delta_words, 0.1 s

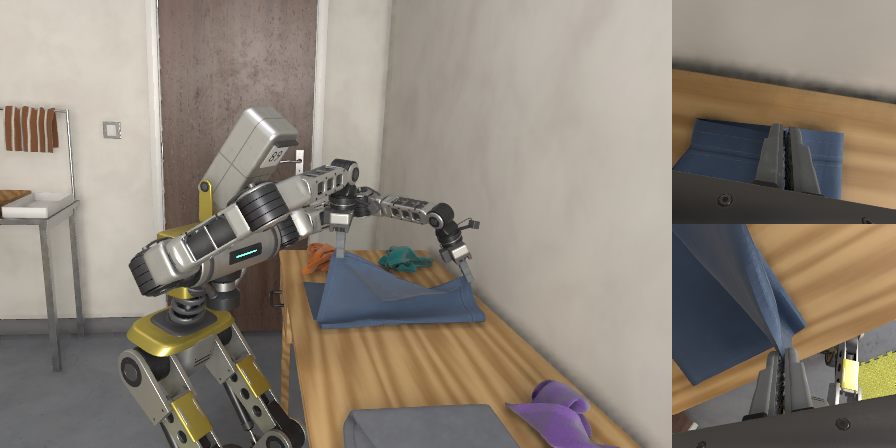R 30 381 1237, 1 100 9, -13 9 -99, 4. L 415 491 1406, 49 87 4, 8 0 -100, 4. Base. Camera 1363, 1 24 97, 100 -5 0

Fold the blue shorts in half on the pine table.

R away 2 close 1 L right 1 near 3 tipaway 0 close 2 B500500504
